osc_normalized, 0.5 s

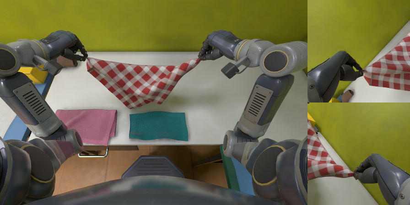R 473 -176 1079, 36 19 -91, 81 43 41, 0, tips 15 44 124, 21 52 126, 5 48 125, -12 47 121, -28 49 110. L 472 248 1080, 35 -13 -93, -86 34 -38, 0, tips 14 -41 125, 17 -54 126, 6 -45 62, -10 -43 56, -22 -42 51. Base. Head 0 62. Camera 96 0 1440, 47 0 -88, 0 -100 0

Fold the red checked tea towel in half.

[0.350, 0.067, -0.161, -0.037, 0.064, 0.105, 1.00, 0.000, 0.000, 0.000, 0.000, 0.000, 0.000, 0.000, 0.000, 0.000, 0.000, 0.000, 0.000, 0.000, 0.000, 0.000, 0.384, 0.059, -0.162, 0.023, 0.078, 0.058, 1.00, 0.003, -0.033, -0.015, 0.005, 0.035, -0.013, 0.000, 0.000, 0.000, 0.000, 0.000, 0.000, 0.000, 0.000, 0.000, 0.000, 0.000, 0.000, 0.000, 0.000]
